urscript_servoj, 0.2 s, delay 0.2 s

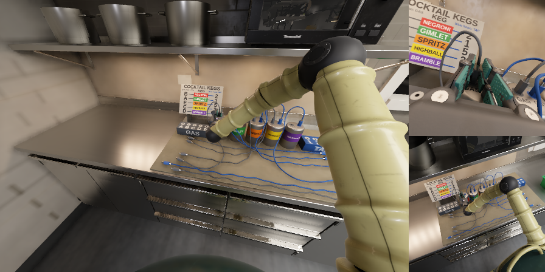R joints 123 3 33 100 19 75 145, 938 19 195, 100 -7 2, -7 -100 -2, 18. Torso joints 660. Base. Camera 134 11 604, 80 10 -59, 13 -99 0
servoj([2.1454, 0.0546, 0.5844, 1.7524, 0.3308, 1.3055, 2.5224])
rq_move(214)
set_torso([0.660])
set_base([0.000, 0.000, 0.0000])

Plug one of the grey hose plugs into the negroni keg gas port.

servoj([2.1485, 0.0596, 0.5897, 1.7533, 0.3453, 1.2844, 2.5121])
rq_move(254)
set_torso([0.659])
set_base([0.000, 0.000, -0.0003])
